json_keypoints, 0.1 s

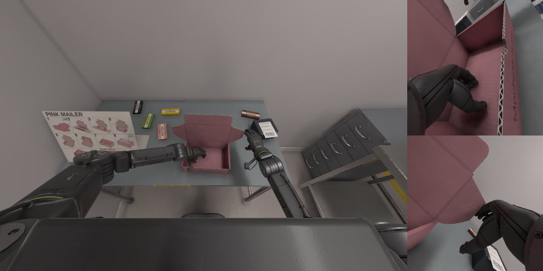R 490 -215 146, 58 11 -81, 79 15 59, 70, tips 12 -2 105, 17 80 105, 4 80 105, -10 81 103, -23 81 89. L 446 24 15, 0 0 -100, -59 81 0, 41, tips 13 -13 104, 18 -66 105, 3 -66 105, -11 -66 102, -23 -68 92. Base. Head 0 56. Camera 123 -2 736, 56 0 -83, 0 -100 0
{"right": {"points": [420.9, -228.4, 243.0, 454.7, -221.9, 119.7, 525.9, -208.8, 172.4], "thumb": [12.1, -1.9, 104.6], "index": [16.5, 80.2, 105.3], "middle": [3.8, 80.2, 105.0], "ring": [-10.4, 81.0, 102.5], "little": [-23.2, 81.4, 89.0]}, "left": {"points": [445.6, 24.0, 135.1, 428.0, 48.4, 15.0, 464.0, -0.4, 15.1], "thumb": [12.9, -12.8, 104.3], "index": [17.6, -65.8, 105.5], "middle": [3.2, -66.1, 105.2], "ring": [-10.5, -66.2, 102.1], "little": [-23.2, -67.8, 91.6]}, "base": [0.0, 0.0, 0.000], "head": [-0.001, 0.976]}

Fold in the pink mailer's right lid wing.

{"right": {"points": [393.9, -215.4, 242.3, 427.6, -209.1, 118.8, 499.0, -195.6, 171.7], "thumb": [12.1, -1.9, 104.7], "index": [17.7, 81.0, 105.0], "middle": [3.8, 80.3, 105.0], "ring": [-10.4, 81.1, 102.5], "little": [-23.9, 81.3, 89.1]}, "left": {"points": [445.2, 24.4, 129.5, 427.0, 50.2, 10.0, 462.3, 2.2, 9.1], "thumb": [12.5, -12.9, 104.4], "index": [17.5, -63.7, 105.7], "middle": [4.0, -66.2, 105.2], "ring": [-10.5, -66.3, 102.1], "little": [-23.1, -67.7, 91.6]}, "base": [0.0, -0.1, 0.000]}
